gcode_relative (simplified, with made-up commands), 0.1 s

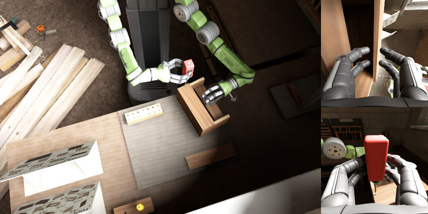R 457 195 1140, -19 97 -15, 98 20 2, 35, tips 19 -23 145, 18 28 147, -18 28 146, -18 -22 144. L 541 309 963, 43 -87 -24, 11 -22 97, 23, tips 18 19 147, 18 -19 146, -18 -19 147, -18 19 146. Base. Camera 1091 74 2208, -38 -1 -92, 2 100 -2

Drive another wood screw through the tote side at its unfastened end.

T1 G91 G1 X0.0 Y0.0 Z0.0 A0.0 B0.0 C0.0 S19.6
